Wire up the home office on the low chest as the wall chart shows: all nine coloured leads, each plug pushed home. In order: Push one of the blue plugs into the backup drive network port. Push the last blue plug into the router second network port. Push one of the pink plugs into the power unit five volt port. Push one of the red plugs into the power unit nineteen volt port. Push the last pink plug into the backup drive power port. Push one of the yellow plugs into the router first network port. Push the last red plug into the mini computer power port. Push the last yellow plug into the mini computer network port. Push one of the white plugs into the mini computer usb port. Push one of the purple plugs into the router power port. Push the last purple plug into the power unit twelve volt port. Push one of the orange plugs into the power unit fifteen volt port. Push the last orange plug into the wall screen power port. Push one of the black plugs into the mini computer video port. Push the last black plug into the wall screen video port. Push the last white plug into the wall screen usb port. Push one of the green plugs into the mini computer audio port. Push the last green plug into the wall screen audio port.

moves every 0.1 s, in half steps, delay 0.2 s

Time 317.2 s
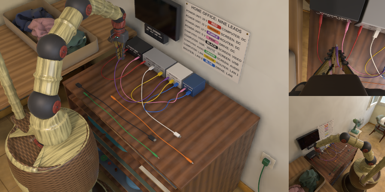C545 R461821655499600500576500435009e428695572

R526554530503512499500
R522546520
R519526512
R516508509
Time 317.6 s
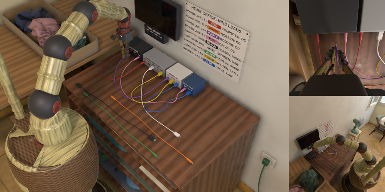C545 R467831663500600500567500426009e432707578

R512496507
R507498503
Re503530508
R500496500
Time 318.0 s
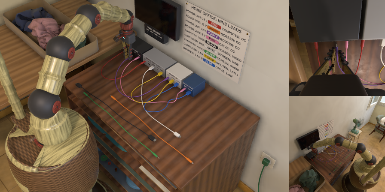C545 R469832665500600501568501426009e433710580

hold
hold
hold
hold
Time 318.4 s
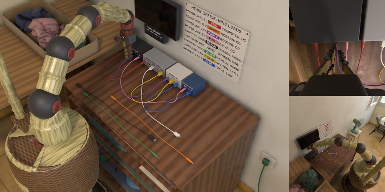C545 R469833665500600501568501426009e433711579

R502494501
R505494504498500499500
R508494506
R508496506
R507496503
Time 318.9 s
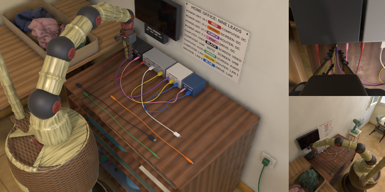C545 R471832666500600500568500426009e434713580

R507494505
R508494506
R508496506
R510494508
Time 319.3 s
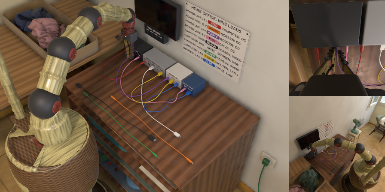C545 R472832667500600500568500426009e434714581

R510494508
R511494509
R512494512
hold
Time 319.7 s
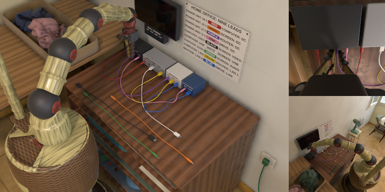C545 R473832668499600499568499426009e435716582

hold
hold
R503494503
R502494501
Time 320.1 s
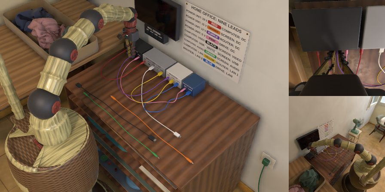C545 R473832669500600499568499426009e436717582

R499496497
R497496497503500499500
hold
R497496497500500500510
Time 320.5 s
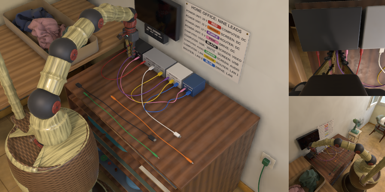C545 R473832669500600500568500426009e435716582

R497496497500500500507
hold
hold
hold
hold
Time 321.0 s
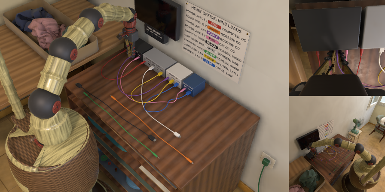C545 R473832669500600500567500426015e435716582

hold
hold
R500478496
R499458493500500500527
R504440480500504500500
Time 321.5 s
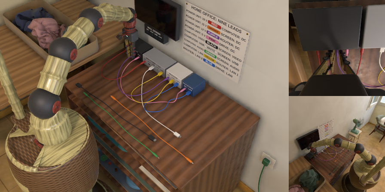C545 R473832669500600500567500426016e435715582

R510442461500508500500
R520460437500514500500
R529480419500520500500
R536494402499524502500
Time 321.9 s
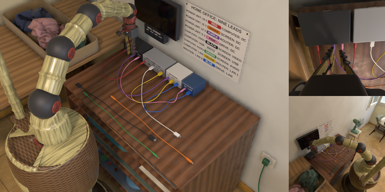C545 R475821662501600500564500423023e435704576

R539496395500526500500
R541496391500526500500
R539496391498526499500
R541496391497528501500
